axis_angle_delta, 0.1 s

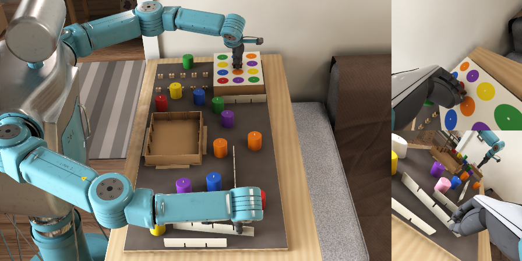R 623 -296 39, -1 0 -100, 6 100 0, 0, tips 15 40 124, 24 54 125, 7 52 125. L 643 405 87, 0 0 -100, 0 -100 0, 6, tips 15 -37 124, 24 -58 125, 6 -58 125. Base. Camera 600 -1106 997, -6 78 -62, 100 3 -6

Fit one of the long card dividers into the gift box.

right position: 0.0 0.0 0.0; gripper: 0.0; thumb: 0.1 1.1 -0.4; index: -0.1 -0.5 -0.2; middle: -0.1 -0.5 -0.2
left position: -0.1 0.2 0.5; gripper: 0.0; thumb: 0.1 -0.9 -0.3; index: -0.1 0.5 -0.2; middle: 0.0 0.5 -0.2
base: 0.0 0.0 0.0
